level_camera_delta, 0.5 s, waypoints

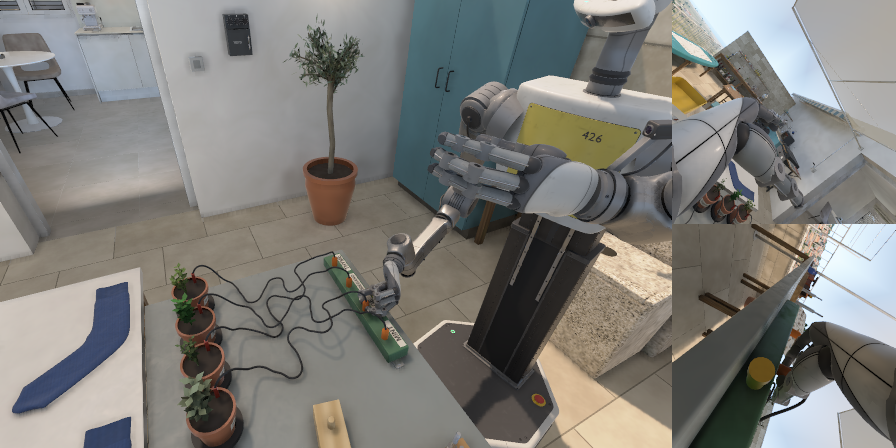R 88 722 642, -87 16 -46, 47 -2 -88, 4, tips 18 37 122, 19 65 123, 7 49 67, -12 47 60. L 170 163 414, -71 -12 70, 68 15 72, 104, tips 9 10 133, 25 -112 135, 7 -113 135, -11 -113 131. Base. Camera 777, 1 58 82, 100 -2 0

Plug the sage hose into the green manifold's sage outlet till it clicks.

R506487503501500499506t499494499i499505499m500500502r500499501 L500500500500500500500 B500500500
